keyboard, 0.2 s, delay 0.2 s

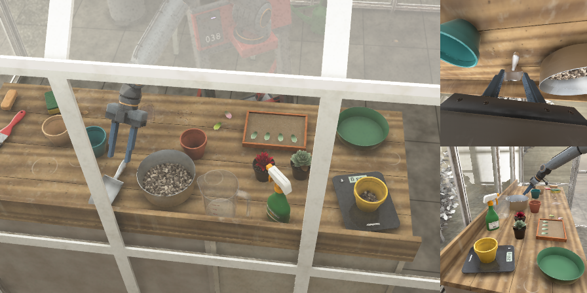R -389 1438 1169, -24 78 -58, 92 0 -38, 51. Camera 1522, -3 77 64, 100 4 0

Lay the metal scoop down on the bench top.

> d5 r41 w9 i3 l1
